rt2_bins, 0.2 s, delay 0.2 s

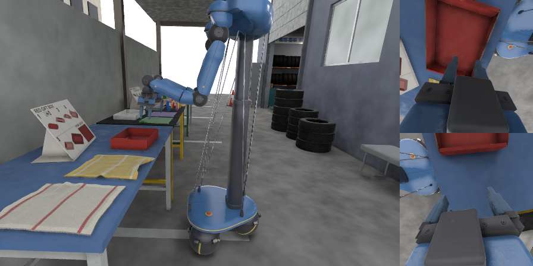R 506 -98 980, 14 17 -98, 99 2 14, 94. L 510 156 977, 14 -14 -98, -99 -2 -14, 40. Base. Camera 193 1476 1232, -2 -97 -26, -100 1 3

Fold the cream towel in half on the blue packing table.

0 128 128 128 128 128 128 1 128 128 128 128 128 128 145 133 158 128
